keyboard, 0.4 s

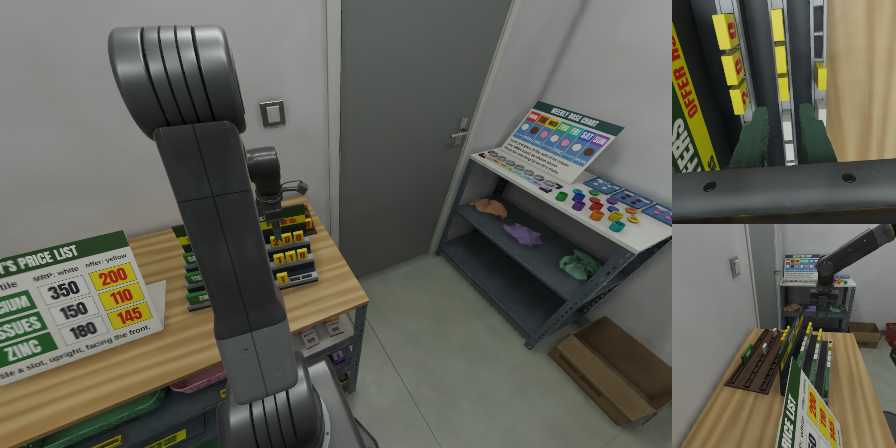R -173 538 576, -1 100 1, 29 1 -96, 26. Base. Camera 733, 0 66 75, 100 0 0

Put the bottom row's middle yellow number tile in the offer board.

> a8 r40 w99
